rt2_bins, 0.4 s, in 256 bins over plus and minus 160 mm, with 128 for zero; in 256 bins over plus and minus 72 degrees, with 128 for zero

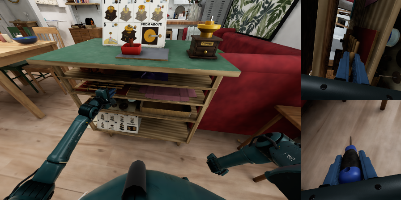R 310 -503 235, 23 -63 -74, -94 -34 -1, 33. L 652 164 647, 93 -35 -13, -13 2 -99, 9. Base. Head -6 40. Camera 114 -9 1008, 76 -8 -64, -11 -99 0

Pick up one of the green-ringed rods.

0 128 128 128 128 128 128 255 97 137 128 128 128 128 255 128 128 128 128 128
